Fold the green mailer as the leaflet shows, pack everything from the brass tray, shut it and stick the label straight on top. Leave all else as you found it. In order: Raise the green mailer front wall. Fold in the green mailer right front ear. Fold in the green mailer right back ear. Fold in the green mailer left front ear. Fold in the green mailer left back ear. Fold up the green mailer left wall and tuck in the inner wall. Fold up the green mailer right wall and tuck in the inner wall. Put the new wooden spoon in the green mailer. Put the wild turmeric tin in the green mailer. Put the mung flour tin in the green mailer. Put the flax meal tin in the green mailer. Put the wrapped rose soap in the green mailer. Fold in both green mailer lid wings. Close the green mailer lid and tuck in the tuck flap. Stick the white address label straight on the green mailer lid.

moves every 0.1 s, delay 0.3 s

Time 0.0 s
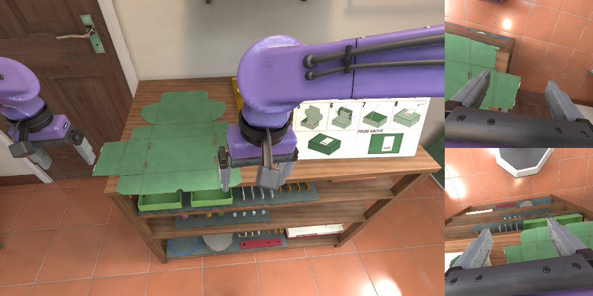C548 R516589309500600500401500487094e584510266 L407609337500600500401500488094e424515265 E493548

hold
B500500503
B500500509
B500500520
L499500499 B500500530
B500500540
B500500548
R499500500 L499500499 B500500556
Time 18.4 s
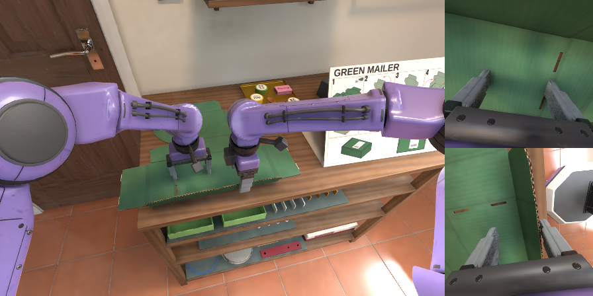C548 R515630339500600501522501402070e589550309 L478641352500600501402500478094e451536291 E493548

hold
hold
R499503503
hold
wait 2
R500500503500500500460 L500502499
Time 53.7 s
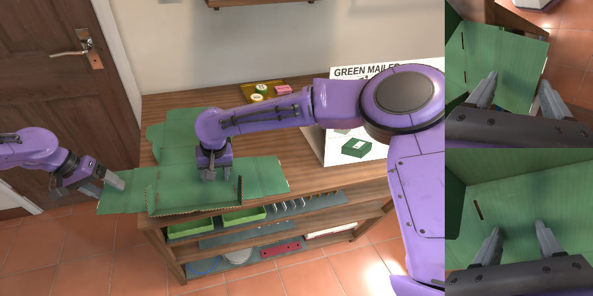C548 R496641347500600501401500488055e563548314 L421640336542591505410542489070e389539268 E493548

hold
L500502503
L500503504
L500503505500500499500
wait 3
L503502502
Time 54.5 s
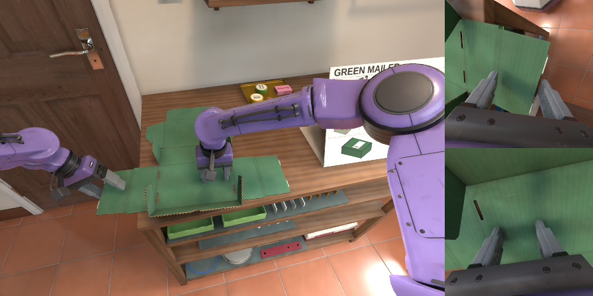C548 R496641347500600501401500488055e563548314 L421641337541591505410542489070e389540269 E493548

L506501503
L507495503499500501500e503495499
L505489503499500502500e504491497
L504483503499500504500e507486495
L507479503499500505500e512482496
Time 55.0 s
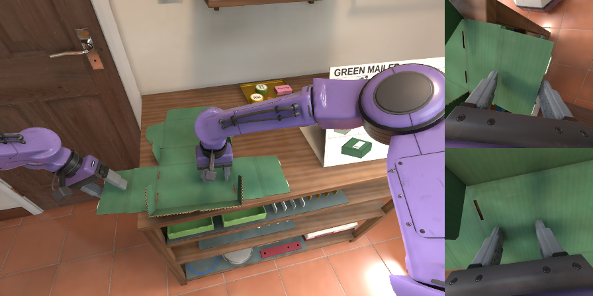C548 R496641347500600501401500488055e563548314 L422641337542591505410542490070e389540269 E493548

L511473504499500507500
L516468504499500508500
L521464505499500508500
L525463505498500508500
L528465506
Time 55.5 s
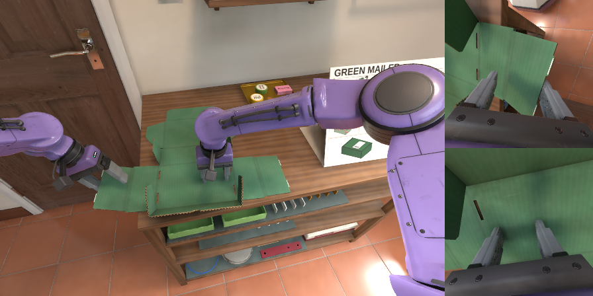C548 R496641347500600501401500488055e563548314 L425631338534594504407534489071e394533268 E493548

L530468507
L533472507
L536475507
L540480508
L542485508
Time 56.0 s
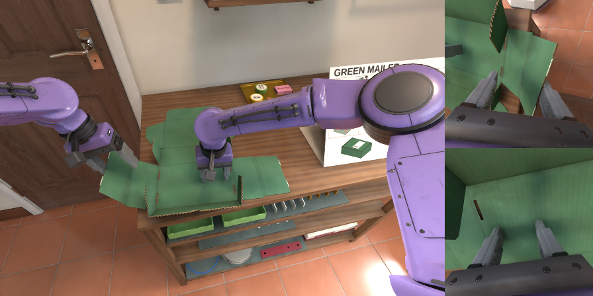C548 R496641347500600501401500488055e563548314 L437614339525597503404525488070e406522266 E493548

L543491508
L542496508
L529500506
L512501504
L489502502
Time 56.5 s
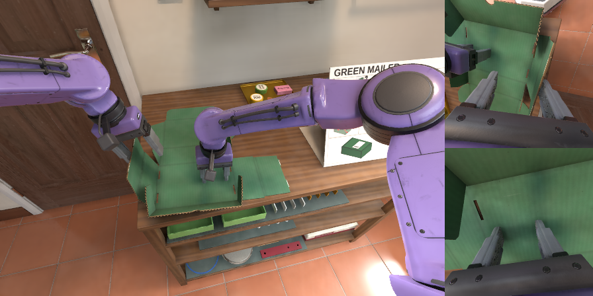C548 R496641347500600501401500488055e563548314 L456606341525597503404525488070e417518268 E493548

L473502500
L464502498
L462503498
L464507498e478505491
L466511499
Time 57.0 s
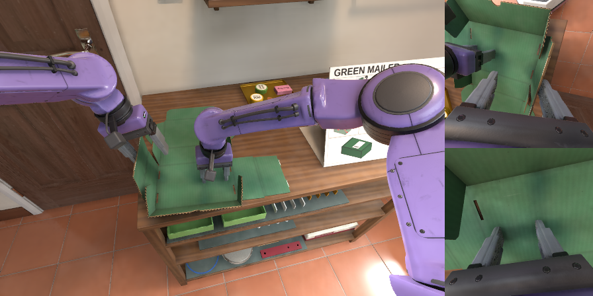C548 R496641347500600501401500488055e563548314 L455606341526597503404526488070e418518268 E493548

L467514499
L468514499
L467513498
L468510498
L476505499
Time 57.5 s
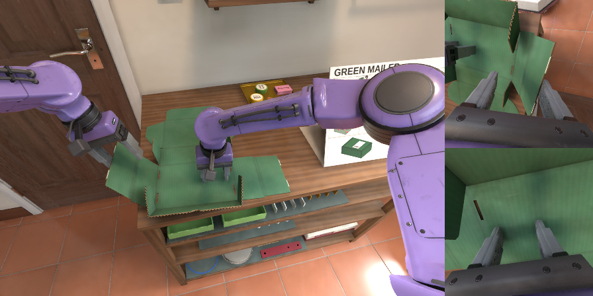C548 R496641347500600501401500488055e563548314 L441608339526596503404526488070e409520265 E493548

L486501501
L494499502
hold
hold
hold
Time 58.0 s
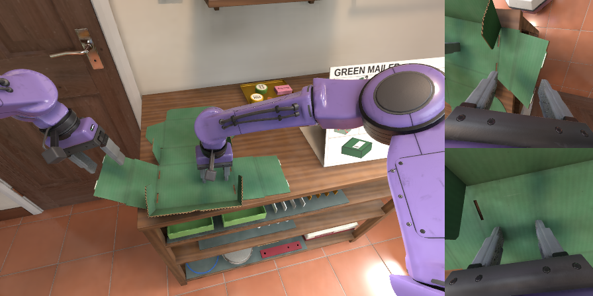C548 R496641347500600501401500488055e563548314 L429611338526597503404526488070e403522262 E493548

L504504518500500502460
L509506535499500504460
L514508551499500506460
L518509559499500507500
L520510562500500508500
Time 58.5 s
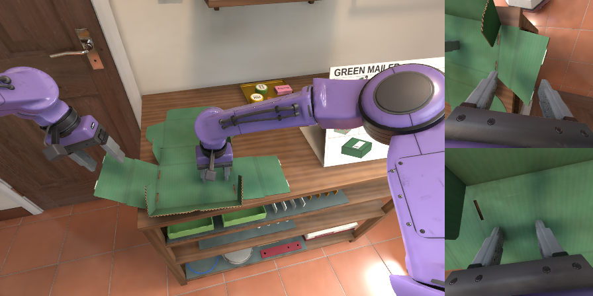C548 R496641347500600501401500488055e563548314 L429611341525597503404525488070e404522264 E493548

L522512562500500508460
L524515560500500508470
L527519557500500507500
L525529547500500508500
L521538536500500508500
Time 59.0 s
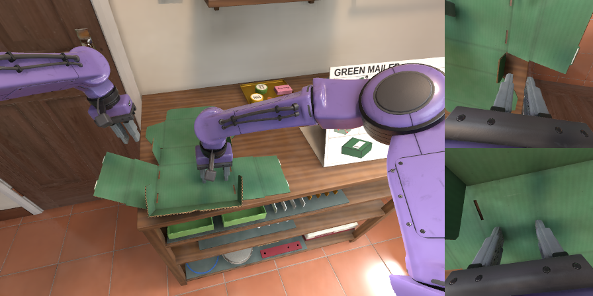C548 R496641347500600501401500488055e563548314 L438615366513599501402513488006e420532285 E493548

L513541521500500507500
L506536509500499505500
L502524501
L501512497
L500504497
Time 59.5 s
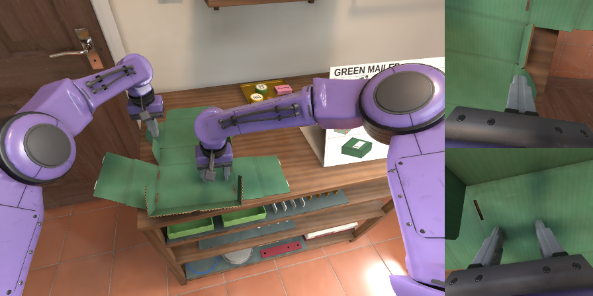C548 R496641347500600501401500488055e562548313 L447628382501600500401501488000e436555301 E493548

L500501497501500500500
L500497497504500500500
L500491495507500501500
L501487491510500502500
L501486488512500502500e495455477
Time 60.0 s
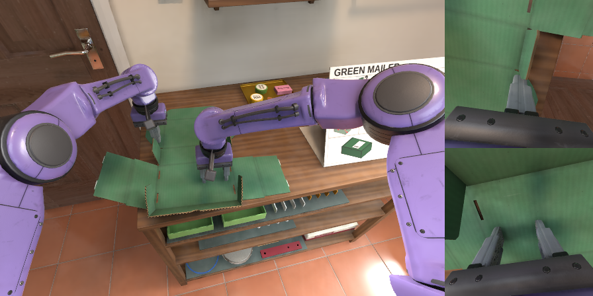C548 R496641347500600501401500488055e563548314 L448632380500600501401500488000e437555301 E493548

L502486484511500501500
L502487481509501501500
L503489479507501501500
L503492477506500501500
L503495476504500500500
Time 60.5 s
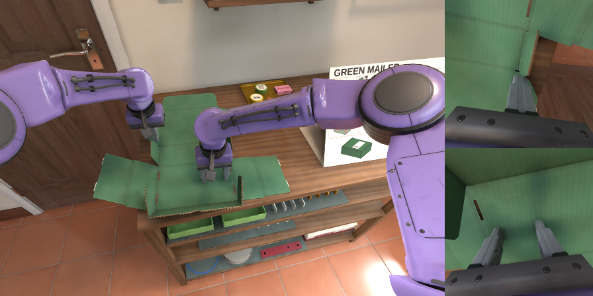C548 R496641347500600500401500487055e563548314 L448625376498598520401500487000e435537292 E493548

L503498476503500500500
L502501476502500500500
L503504476501500501500
L503507476501500501500
L503510477
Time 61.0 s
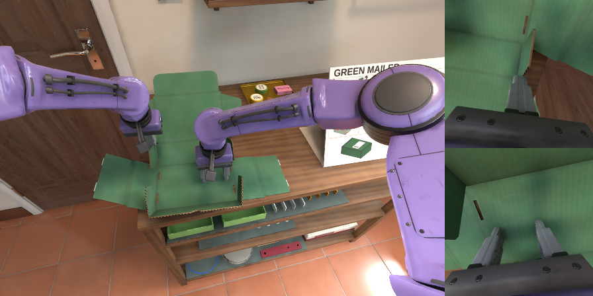C548 R496641347500600501401500487055e563548314 L449620366497595531401500488000e437524281 E493548

L502513478500500500500
R501514501 L502514481500500500500
R501508501 L501512488
R501501501
R501495501e504498499
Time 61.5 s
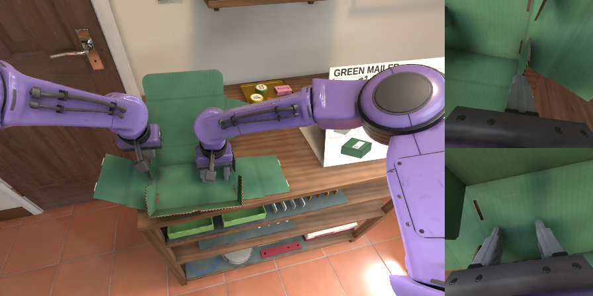C548 R496641347500600501401500487055e562548314 L451621354496594534401500488000e440517274 E493548

R501490501
R500490501
hold
hold
hold
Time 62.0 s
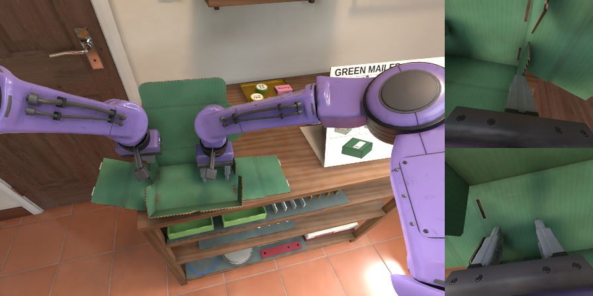C548 R496639346500600500401500487055e564547313 L451622351495594534401499488000e441516271 E493548

hold
hold
R499501502
hold
hold
R500502502
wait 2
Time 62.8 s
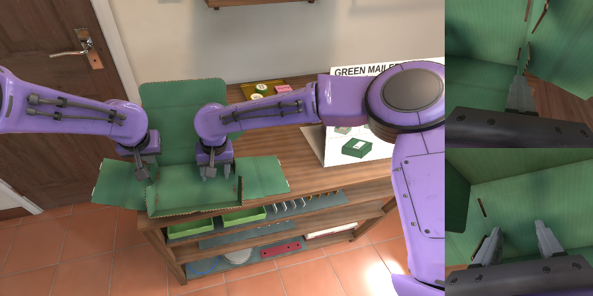C548 R496638346500600500401500488055e564547313 L451622351495594534401499488000e441516271 E493548

hold
R494487496500499500520
R489475493500497500500
R488471492500490500500
R493478494499484500500e504496498
R498482496499479500500e508500500
